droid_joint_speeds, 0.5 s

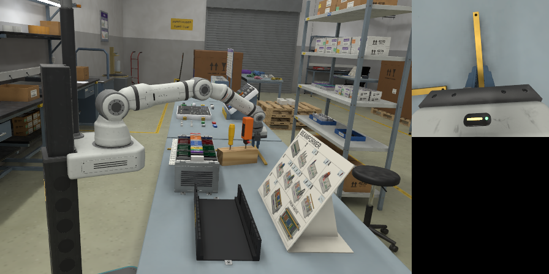R joints -2 76 41 26 47 100, 867 105 24, 28 34 -90, 90 -41 13, 13. Torso joints 594. Base. Camera -250 -1379 549, 46 85 -26, 88 -46 5

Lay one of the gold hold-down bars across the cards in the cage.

[0.07, -0.34, 0.24, -0.02, 0.11, -0.02, 1.00, 0.000, 0.000, 0.000, 0.000]
